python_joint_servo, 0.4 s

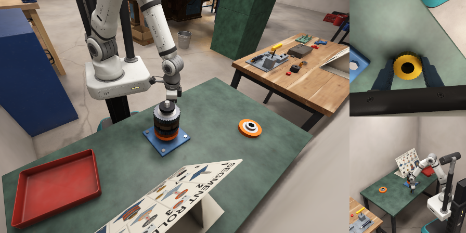R joints -35 26 126 0 28 -32, 403 240 21, 0 0 -100, -93 38 0, 45. Torso joints 441. Camera 955 -1 569, -63 30 -71, 38 92 5
arm.servo_j([-0.612, 0.457, 2.196, -0.004, 0.484, -0.567])
arm.gripper.move(0.045)
torso.move(0.441)

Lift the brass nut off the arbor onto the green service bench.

arm.servo_j([-0.611, 0.479, 2.195, -0.004, 0.461, -0.570])
arm.gripper.move(0.035)
